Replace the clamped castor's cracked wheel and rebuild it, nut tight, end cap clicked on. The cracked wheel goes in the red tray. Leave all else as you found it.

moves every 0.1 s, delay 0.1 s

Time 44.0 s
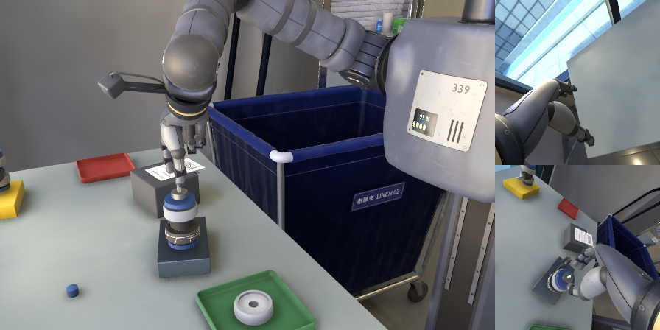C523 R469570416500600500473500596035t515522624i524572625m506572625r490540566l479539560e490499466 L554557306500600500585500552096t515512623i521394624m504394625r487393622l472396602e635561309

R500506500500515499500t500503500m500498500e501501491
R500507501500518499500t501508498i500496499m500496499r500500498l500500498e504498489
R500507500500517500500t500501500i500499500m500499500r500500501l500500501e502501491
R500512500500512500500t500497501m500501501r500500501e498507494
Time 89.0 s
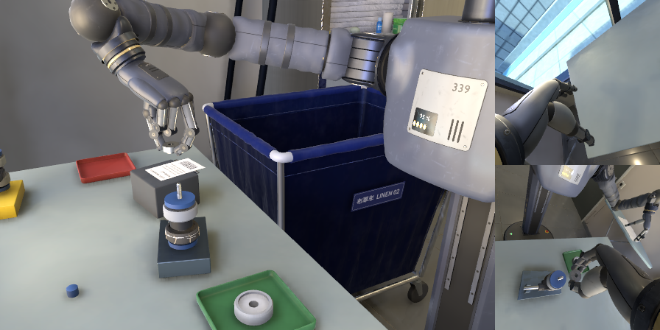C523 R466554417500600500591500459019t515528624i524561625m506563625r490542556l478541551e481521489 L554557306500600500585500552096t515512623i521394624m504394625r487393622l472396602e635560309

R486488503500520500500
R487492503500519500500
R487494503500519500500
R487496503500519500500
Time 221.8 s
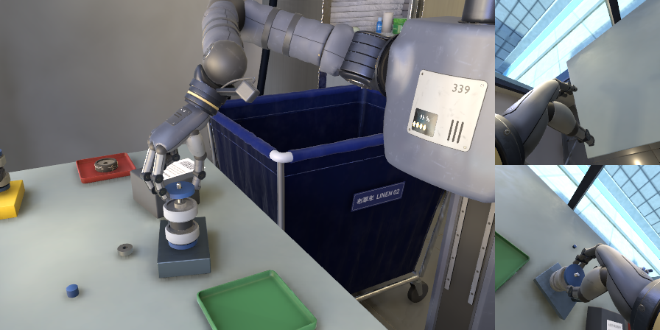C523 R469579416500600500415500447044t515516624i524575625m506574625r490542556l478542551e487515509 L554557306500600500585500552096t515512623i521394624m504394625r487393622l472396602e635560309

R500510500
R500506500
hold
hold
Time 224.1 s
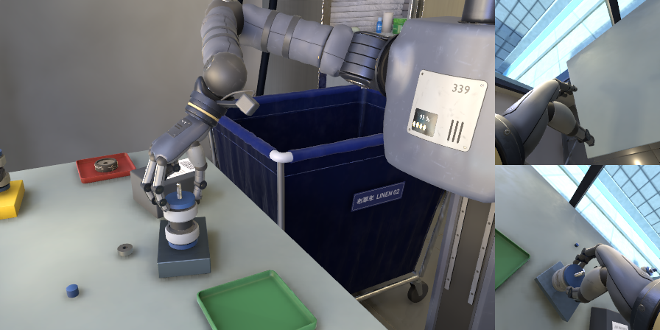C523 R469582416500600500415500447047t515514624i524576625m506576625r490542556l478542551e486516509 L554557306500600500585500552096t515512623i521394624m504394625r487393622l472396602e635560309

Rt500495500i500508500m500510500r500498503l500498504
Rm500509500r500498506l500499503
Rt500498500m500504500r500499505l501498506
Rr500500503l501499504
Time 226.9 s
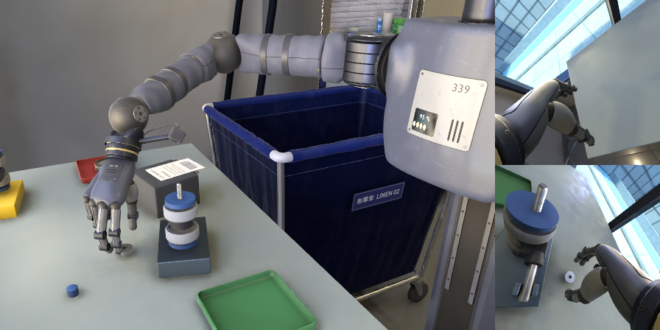C523 R441604422500600500479500402062t515508624i524584625m506585625r490540566l479539560e484535511 L554557306500600500585500552096t515512623i521394624m504394625r487393622l472396602e635560309

hold
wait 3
R501507500t500506500i500495500m500495500e500499498
R501513500t500512500i500489500m500488500
R500514500t500502500i500499500m500499500
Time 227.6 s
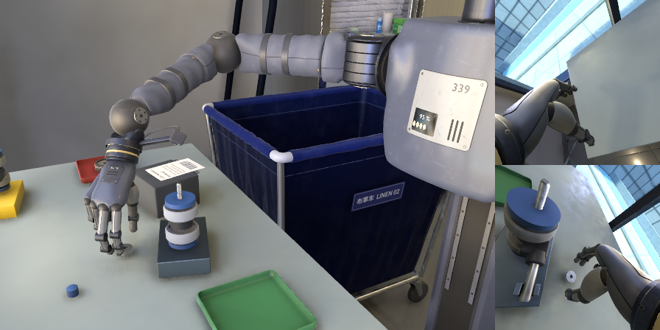C523 R441606422500600500479500402051t515514624i524579625m506580625r490540566l479539560e484535510 L554557306500600500585500552096t515512623i521394624m504394625r487393622l472396602e635560309

R500512500t501506500i500498500m500498500r500500499l500500499
R500508500t500502500i500496500m500497500r500500501l501500500
R500504500t500504500i500495500m500495500
Rt500503500i500496500m500496500r500500501
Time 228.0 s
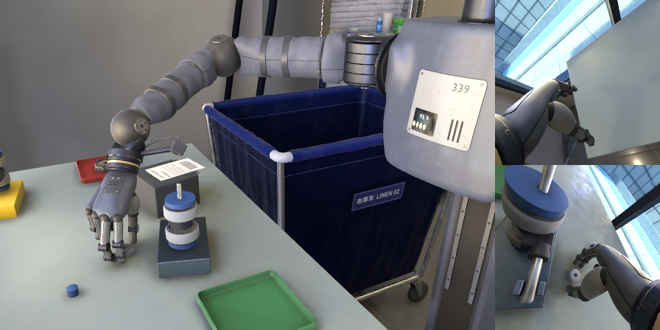C523 R441610422500600500479500402044t515518624i524576626m506577625r490540566l479539560e484537510 L554557306500600500585500552096t515512623i521394624m504394625r487393622l472396602e635560309

Rt500504500i500498500m500499500r500500499
R500500500t501509498i499495499m500497499r500500497l500500498
Rt500502500i500498500m500499500r500500499l499500500
Rt500502500i500496500m500497500r500500501
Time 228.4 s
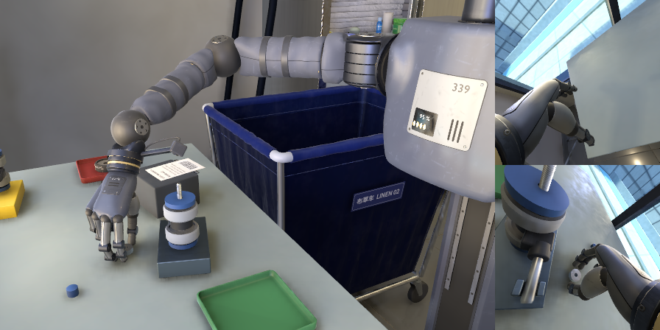C523 R441610422500600500479500402033t515524624i524571625m506573625r490540565l479539559e484537510 L554557306500600500585500552096t515512623i521394624m504394625r487393622l472396602e635560309

Rt499501501i500496500m500497501l500500501
Rt500503500i500495500m500496500
Rt500504500i500495500m500496500
Rt500504500i500496500m500495500
Ri500495500
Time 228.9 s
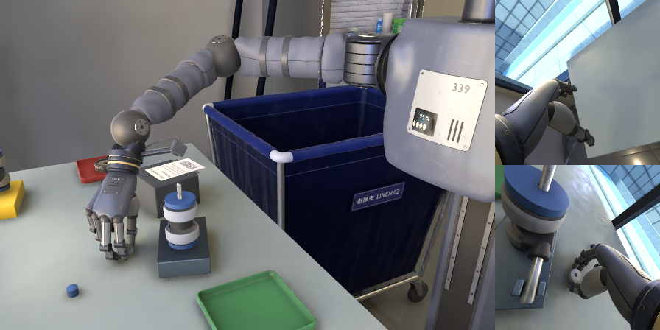C523 R441610422500600500479500402026t515526624i524566625m506569625r490540566l479539560e484537510 L554557306500600500585500552096t515512623i521394624m504394625r487393622l472396602e635560309

Rt500499500i500495500m500496500
Ri500501500m500498500
Rt500506499i500499499r500500499
Rt501512498i499497499m500498499r500500497l500500498
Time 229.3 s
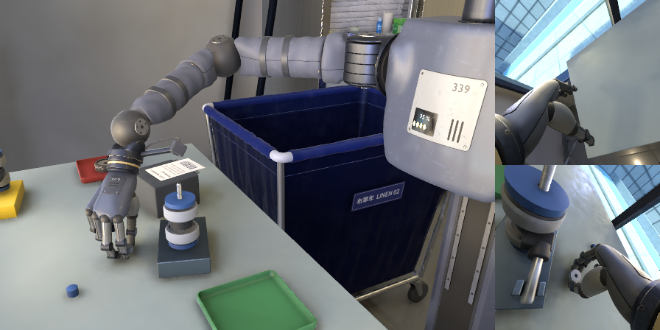C523 R441610422500600500479500402023t515526624i524563626m506565625r490540566l479539560e484537510 L554557306500600500585500552096t515512623i521394624m504394625r487393622l472396602e635560309

R500499500t501513497i499495498m500497498l501500497
R500493500t500508498i499496499r500500497
R501484500t500508498i499494499m500495499r500500497l501501497
R502472500m500495499r500500497
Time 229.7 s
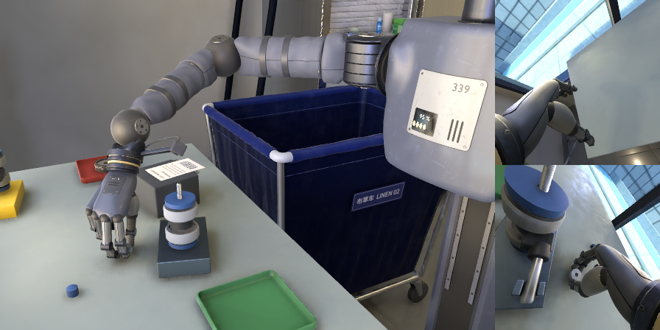C523 R441609422500600500479500402020t515530624i524563625m506566625r490540563l479539557e484537510 L554557306500600500585500552096t515512623i521394624m504394625r487393622l472396602e635560309

R504463499r500500497l500500498
R508456498500499500500t501509498r500500497l500500498e504479507
R514453497500498500500l500500498
R522453495500497500500t501510497m500495498r500501498l500501498
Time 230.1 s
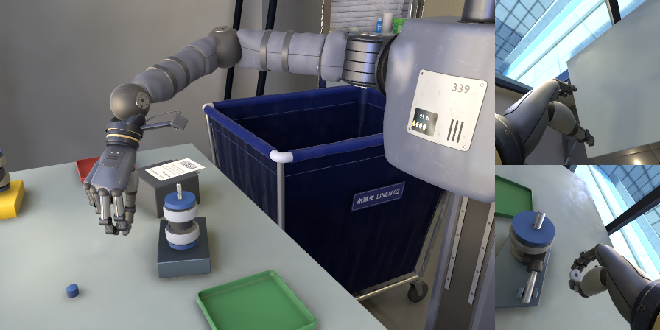C523 R443592422500600500480500402020t515529624i524562626m506565625r490540559l479540554e486528513 L554557306500600500585500552096t515512623i521394624m504394625r487393622l472396602e635561309

R529457494500496500500l500501498
R534462493500495500500i499494498r499501498
R537465492500495500500t500511497m499494498r499501499l500501499e505483505
R538468492500495499500t501512497i499493498l500501499
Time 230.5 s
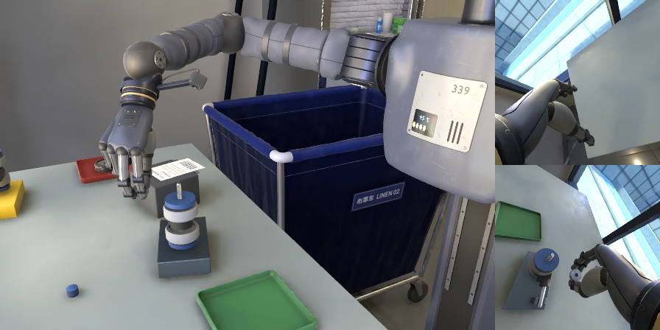C523 R454576420499600500485500401019t515529624i524562626m507565625r490541557l479541552e487524516 L554557306500600500585500552096t515512623i521394624m504394625r487393622l472396602e635561309

R535474493500495499500i499494498r500502499
R525491495
R513506497500498500500
R504511499
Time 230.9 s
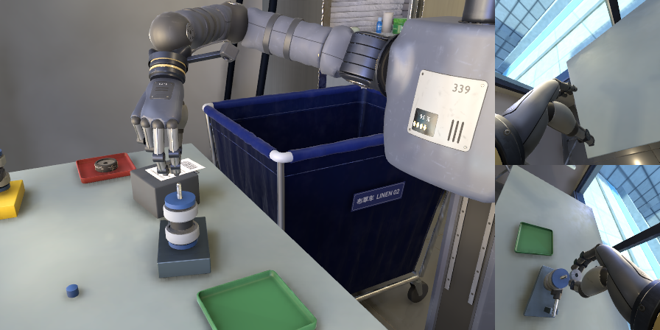C523 R469567417500600500492500400019t515529624i524562625m506565625r490543556l478542551e489519517 L554557306500600500585500552096t515512623i521394624m504394625r487393622l472396602e635560309

R500508500
R500504500500500499500
hold
hold
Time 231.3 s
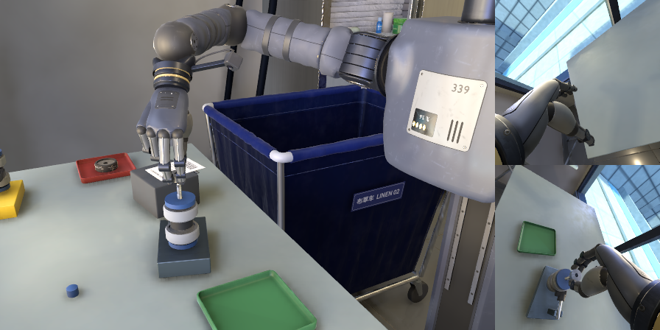C523 R469570416500600500492500400019t515529624i524562625m506565625r490543556l478542551e489520517 L554557306500600500585500552096t515512623i521394624m504394625r487393622l472396602e635560309

hold
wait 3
R501503500
R501506500
R501506501
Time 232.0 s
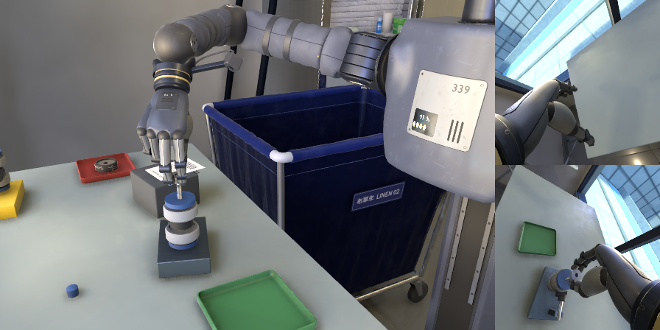C523 R470571416500600500493500400019t515529624i524562625m506565625r490543556l478542551e488521517 L554557306500600500585500552096t515512623i521394624m504394625r487393622l472396602e635560309

R501504501t500512497
hold
hold
hold
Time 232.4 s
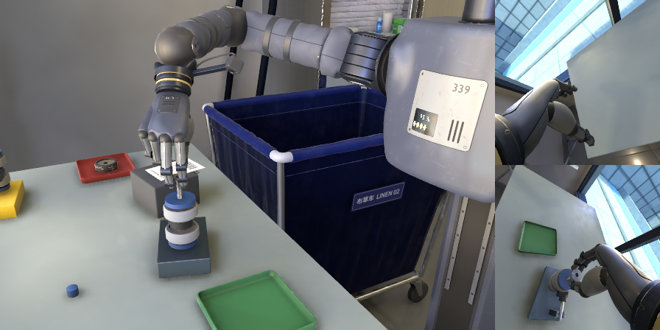C523 R470572416500600500493500400019t514530624i523562625m506565625r490543556l478542551e488521518 L554557306500600500585500552096t515512623i521394624m504394625r487393622l472396602e635560309

R500501500
R500500500
R500500500
hold
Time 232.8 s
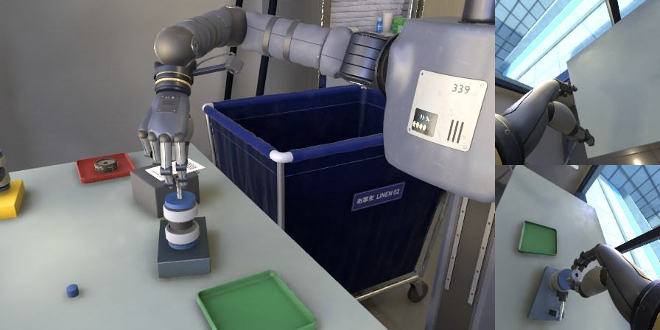C523 R470571416500600500493500400019t514530624i523562625m506565625r490543556l478542551e488521517 L554557306500600500585500552096t515512623i521394624m504394625r487393622l472396602e635560309

hold
R500500501
R500501501
R500501501
hold
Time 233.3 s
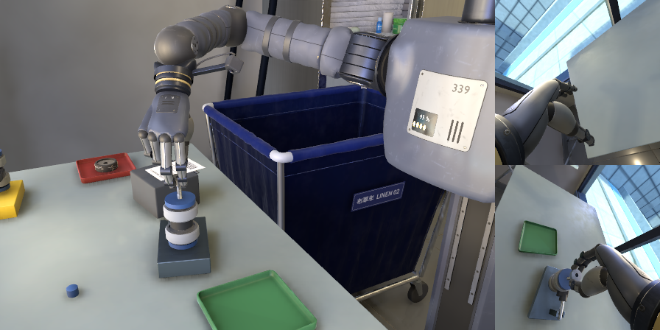C523 R470572416500600500493500400019t514529624i523562625m506565625r490543556l478542551e489521518 L554557306500600500585500552096t515512623i521394624m504394625r487393622l472396602e635560309

R499500500
hold
R500500499
hold
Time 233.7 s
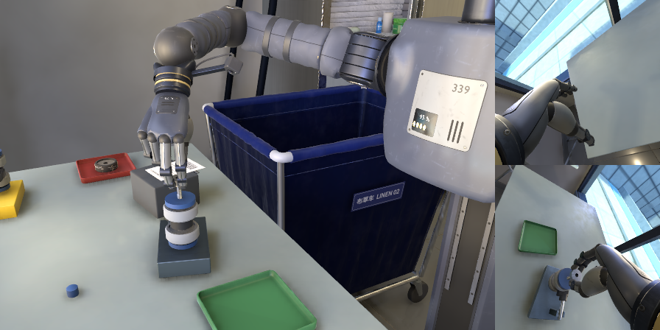C523 R470572417500600500493500400019t514529624i523562625m506565625r490543556l478542551e488521518 L554557306500600500585500552096t515512623i521394624m504394625r487393622l472396602e635560309

R500500499
R500501499
R500501500
hold
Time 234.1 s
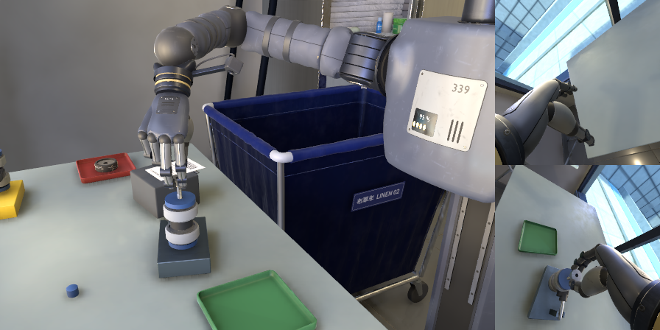C523 R470572416500600500492500400019t514529624i523561625m506565625r490543556l478542551e488521517 L554557306500600500585500552096t515512623i521394624m504394625r487393622l472396602e635560309

hold
R500507500
R500513500
R500513500
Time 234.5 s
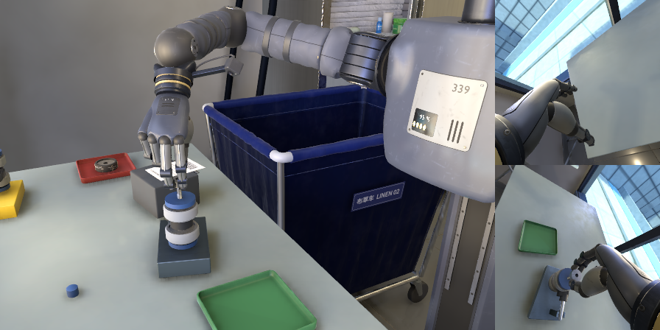C523 R470573416500600500493500400019t514529624i523561625m506565625r490543556l478542551e488522518 L554557306500600500585500552096t515512623i521394624m504394625r487393622l472396602e635560309

R500508500
hold
hold
hold
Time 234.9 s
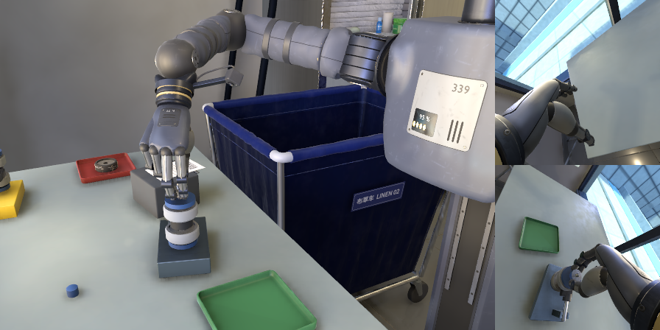C523 R470577417500600500493500400019t514529624i523561625m506565625r490543556l478542551e488523518 L554557306500600500585500552096t515512623i521394624m504394625r487393622l472396602e635560309

R500500499500508500500t501515496i499493498m501493497e502492502
R500500499500517500500t502516495
R500500500500527501500t502517495
R500500500500534501500
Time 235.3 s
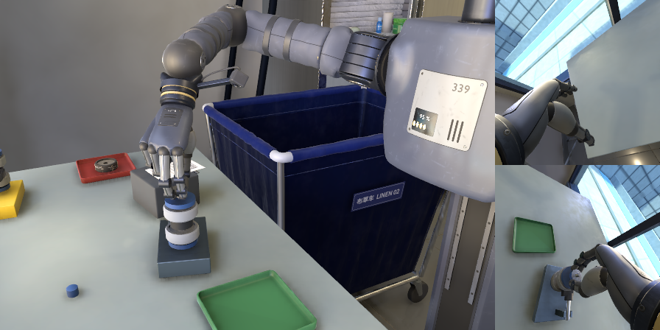C523 R470577416500600500476500403019t514529624i524561625m507565625r490543556l478542551e489521518 L554557306500600500585500552096t515512623i521394624m504394625r487393622l472396602e635560309

R500501500500539500500m499492497e498494493
R499500500500542500500
R499500500500545500500
R499500500500548500500
